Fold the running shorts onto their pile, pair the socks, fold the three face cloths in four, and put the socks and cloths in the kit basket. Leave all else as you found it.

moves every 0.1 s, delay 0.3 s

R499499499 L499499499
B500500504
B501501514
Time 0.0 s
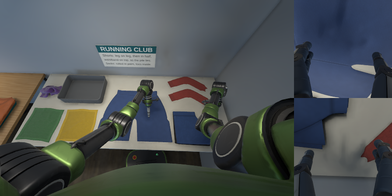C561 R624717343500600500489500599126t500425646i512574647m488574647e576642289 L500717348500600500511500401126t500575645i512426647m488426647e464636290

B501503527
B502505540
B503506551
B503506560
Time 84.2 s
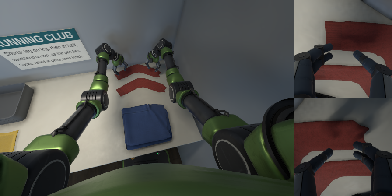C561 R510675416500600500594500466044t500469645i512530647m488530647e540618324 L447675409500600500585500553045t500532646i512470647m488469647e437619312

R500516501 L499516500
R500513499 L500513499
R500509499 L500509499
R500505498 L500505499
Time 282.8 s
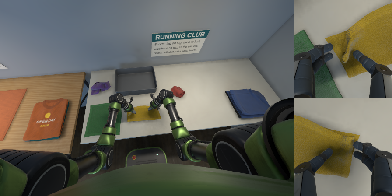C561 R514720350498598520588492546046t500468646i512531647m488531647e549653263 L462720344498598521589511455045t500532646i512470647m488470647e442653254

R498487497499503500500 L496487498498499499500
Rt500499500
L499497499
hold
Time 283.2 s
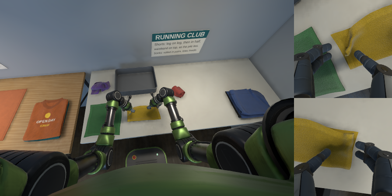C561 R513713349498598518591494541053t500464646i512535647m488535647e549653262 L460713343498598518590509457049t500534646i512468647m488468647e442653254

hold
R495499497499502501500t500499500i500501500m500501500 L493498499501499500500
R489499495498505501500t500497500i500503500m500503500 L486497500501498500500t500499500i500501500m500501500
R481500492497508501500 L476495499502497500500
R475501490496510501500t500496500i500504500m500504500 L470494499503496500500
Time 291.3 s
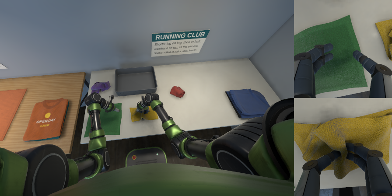C561 R491724342502600500599498511005t500489642i512511644m488510644e544652267 L431709342497597526594511467042t500530645i512471647m488471646e439653249

R508468500
R510469500
R512470500
R514471501
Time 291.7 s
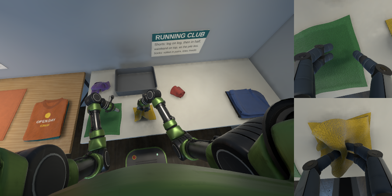C561 R492712342500600500599500511005t500489642i512511644m488510644e545653265 L431709342497597526594511467042t500530645i512471647m488471646e439653249

R516471501500500501500
R518473501
R521476501499500502500
R524479502499500505500
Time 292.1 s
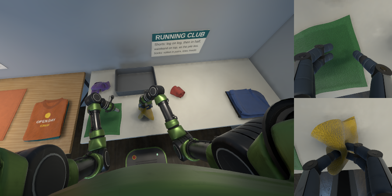C561 R497701342500600500599500511005t500489642i512511644m488510644e546653264 L431709342497597526594511467042t500530645i512471647m488471646e439653249

R527481503499500508500
R527485502499500509500
R525489502499500509500
R520493501499500508500
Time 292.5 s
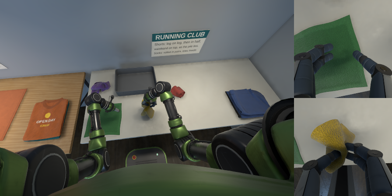C561 R504693343496600499599504511005t500489643i512511644m488510644e548653264 L431709342497597526594511467042t500530645i512471647m488471646e439653249

R515495501499500507500
R509496500
hold
Rt500526485i500480491
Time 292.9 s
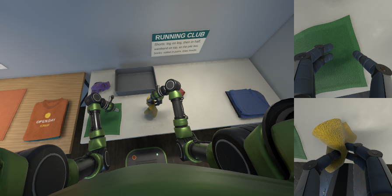C561 R512689344485599498598515511005t500489643i512511644m488510644e549653263 L431709342497597526594511467042t500530645i512471647m488471646e439653249

hold
hold
hold
hold
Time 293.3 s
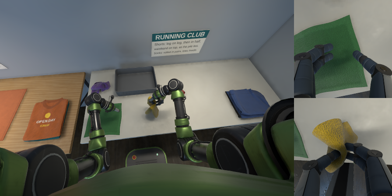C561 R514689344483598498598518511005t500489643i512511644m488510644e550653263 L431709342497597526594511467042t500530645i512471647m488471646e439653249

hold
hold
hold
hold
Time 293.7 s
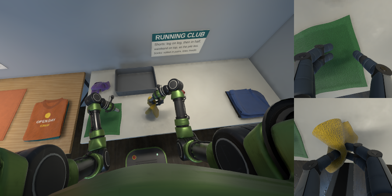C561 R514689344483598498598517511005t500489643i512511644m488510644e550653263 L431709342497597526594511467042t500530645i512471647m488471646e439653249

hold
hold
hold
hold
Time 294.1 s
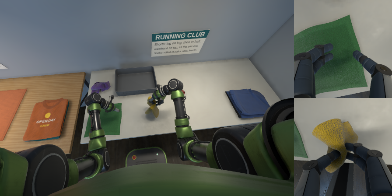C561 R514689344483598498598517510005t500489643i512511644m488510644e550653263 L431709342497597526594511467042t500530645i512471647m488471646e439653249

hold
hold
hold
hold
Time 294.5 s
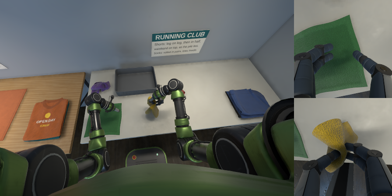C561 R514689344483598498598517510005t500489643i512511644m488510644e550653263 L431709342497597526594511467042t500530645i512471647m488471646e439653249

hold
R503501500500503502500
R505503501500506503500
R508506502500510504500
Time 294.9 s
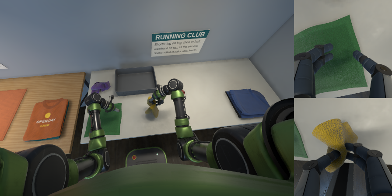C561 R514689344483598498598517510005t500489643i512511644m488510644e550653263 L431709342497597526594511467042t500530645i512471647m488471646e439653249

R511507502500513505500
R514509502501515506500
R516511501501515507500
R519513502501514509500
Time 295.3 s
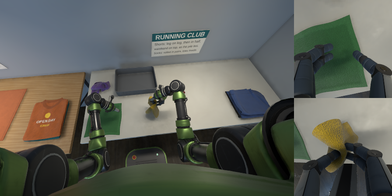C561 R515690345479598499598521502005t500488643i512511644m488510644e551653261 L431709342497597526594511467042t500530645i512471647m488471646e439653249

R523516501501512510500
R526518501502508510500
R528519499503505510500
R528519497503502510500
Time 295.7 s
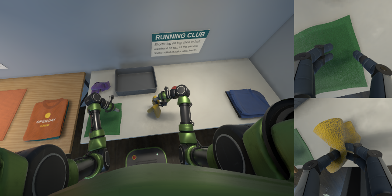C561 R521694346470595504594530485005t500489643i512510644m488510644e551654256 L431709342497597526594511467042t500530645i512471647m488471646e439653250

R528519495502501510500
R528519493502500510500
R528519492502500509500
R528520492502500509500
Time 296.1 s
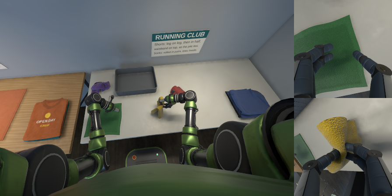C561 R531701346459591509589542481005t500488643i512510644m488510644e552654253 L431709342497597526594511467042t500530645i512471647m488471646e439653250

R527520492502500508500
R527520493501500508500
R528520493501500507500
R528520494501500507500t500527484
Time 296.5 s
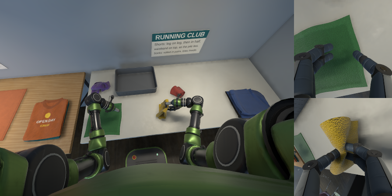C561 R539707344449586511584552482004t500488643i512510644m488509644e553654255 L431709342497597526594511467042t500530645i512471647m488471646e439653250

R527520494501500507500
R524519494501500506500
R521516494501500505500
R517513495501500504500
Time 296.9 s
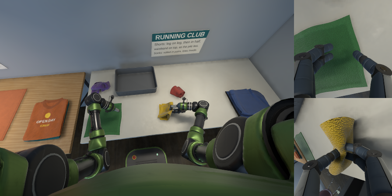C561 R550716342440579513577561483004t500488643i512510644m488509644e556653260 L431709342497597526594511467042t500530645i512471647m488471646e439653250

R513510496501500503500
Ri500481491
R503502499
hold
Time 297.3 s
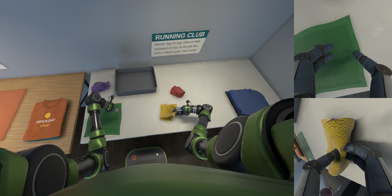C561 R557721340435575514573566484004t500488643i512510644m488509643e561652266 L431709342497597526594511467042t500530645i512471647m488471646e438653250

hold
hold
hold
hold
R499499498
